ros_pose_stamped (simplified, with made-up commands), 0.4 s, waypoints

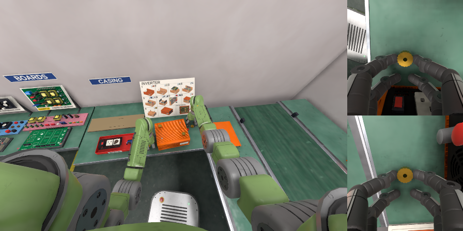R 641 -75 834, 0 0 -100, -18 98 0, 21, tips 18 -18 146, 18 19 146, -18 16 146, -18 -17 146. L 429 207 836, 0 0 -100, 94 35 0, 20, tips 18 18 147, 18 -19 147, -18 -14 146, -18 13 146. Base. Head 7 52. Camera 108 9 1605, 61 7 -79, 12 -99 0
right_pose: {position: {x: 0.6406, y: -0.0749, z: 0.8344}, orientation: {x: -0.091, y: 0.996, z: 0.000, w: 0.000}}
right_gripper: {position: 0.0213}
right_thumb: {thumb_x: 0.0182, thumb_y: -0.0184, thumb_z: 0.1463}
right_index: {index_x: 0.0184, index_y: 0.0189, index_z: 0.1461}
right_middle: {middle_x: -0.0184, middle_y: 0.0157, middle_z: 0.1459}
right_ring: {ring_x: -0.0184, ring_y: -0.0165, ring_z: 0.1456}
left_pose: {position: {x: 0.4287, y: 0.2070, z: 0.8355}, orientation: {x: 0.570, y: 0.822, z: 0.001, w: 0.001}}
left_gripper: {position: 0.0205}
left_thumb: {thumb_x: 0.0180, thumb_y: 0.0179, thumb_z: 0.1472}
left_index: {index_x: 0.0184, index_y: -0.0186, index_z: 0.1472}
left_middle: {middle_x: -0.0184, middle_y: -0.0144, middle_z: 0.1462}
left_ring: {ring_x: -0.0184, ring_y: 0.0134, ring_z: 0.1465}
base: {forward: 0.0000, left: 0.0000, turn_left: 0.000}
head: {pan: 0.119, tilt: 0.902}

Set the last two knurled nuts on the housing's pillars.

right_pose: {position: {x: 0.6411, y: -0.0749, z: 0.8338}, orientation: {x: -0.091, y: 0.996, z: 0.000, w: 0.001}}
right_gripper: {position: 0.0041}
right_thumb: {thumb_x: 0.0182, thumb_y: -0.0035, thumb_z: 0.1410}
right_index: {index_x: 0.0184, index_y: -0.0014, index_z: 0.1386}
right_middle: {middle_x: -0.0184, middle_y: -0.0013, middle_z: 0.1389}
right_ring: {ring_x: -0.0184, ring_y: 0.0015, ring_z: 0.1391}
left_pose: {position: {x: 0.4283, y: 0.2071, z: 0.8334}, orientation: {x: 0.570, y: 0.822, z: 0.000, w: 0.000}}
left_gripper: {position: 0.0042}
left_thumb: {thumb_x: 0.0180, thumb_y: 0.0035, thumb_z: 0.1405}
left_index: {index_x: 0.0184, index_y: 0.0024, index_z: 0.1380}
left_middle: {middle_x: -0.0184, middle_y: 0.0011, middle_z: 0.1388}
left_ring: {ring_x: -0.0184, ring_y: -0.0019, ring_z: 0.1388}
